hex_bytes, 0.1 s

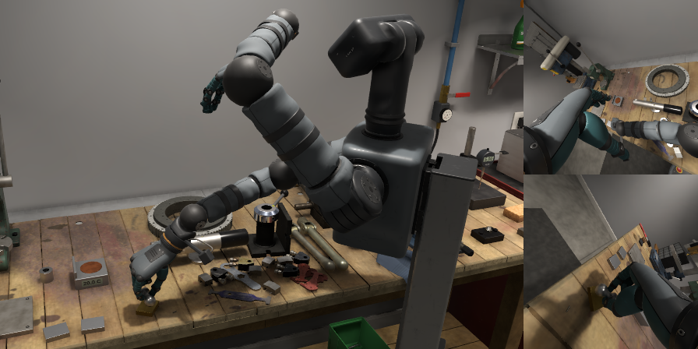R -233 777 1064, -16 97 21, -80 0 -60, 2, tips 16 36 124, 16 60 125, 6 45 62, -10 43 56, -22 42 51. L -40 344 1154, 0 100 0, 92 0 -39, 96, tips 15 12 123, 21 -106 124, 4 -106 125, -13 -107 122, -28 -104 102. Camera 1683, 2 39 92, 100 -5 0

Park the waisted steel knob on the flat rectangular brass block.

800800800800800800FEC800800800800800800800800800800800800800800800800800800800800800000800800800800800800800800800800800800800800800
